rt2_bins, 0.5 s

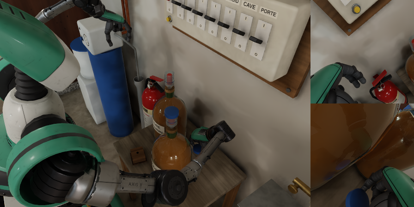R 596 -113 75, 11 2 -99, -26 96 -1, 26, tips 15 18 124, 15 75 125, 6 44 65, -10 41 58, -21 41 52. L 450 267 489, -1 0 -100, -100 -1 1, 60, tips 15 -9 124, 24 -84 125, 6 -85 125, -10 -40 66, -21 -39 59. Base. Camera 125 -577 935, 36 65 -67, 85 -53 -5

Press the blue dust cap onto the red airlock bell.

0 142 138 222 128 127 78 225 128 128 128 128 128 128 128 129 127 128 129 127 128 129 127 128 128 128 128 128 128 94 128 128 128 128 128 128 128 128 128 128 128 128 128 128 128 128 128 128
